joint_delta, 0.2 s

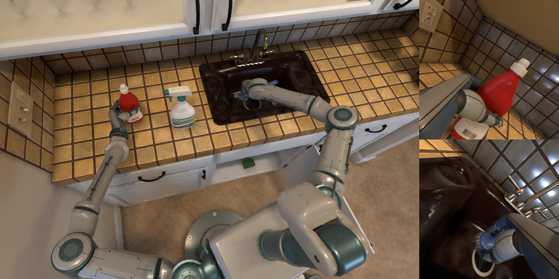R joints 100 58 60 86 -103 -61 82, 635 -369 894, -5 -7 -100, 92 -38 -3, 32, tips 14 32 126, 25 81 124, 3 76 124, -12 90 119, -28 91 104. L joints 94 57 68 93 -27 18 10, 715 166 1051, 49 -82 -29, -86 -50 -4, 56, tips 15 -16 128, 21 -95 121, 3 -79 124, -17 -78 123, -30 -102 98. Torso joints 840. Camera 147 161 1863, 33 -24 -91, -46 -89 7

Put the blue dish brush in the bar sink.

R460471491448452574527485t503537485i499482499m502482495l500500500 L453433545377474495541485t497460491i501503501m501514497r502514498l501500500
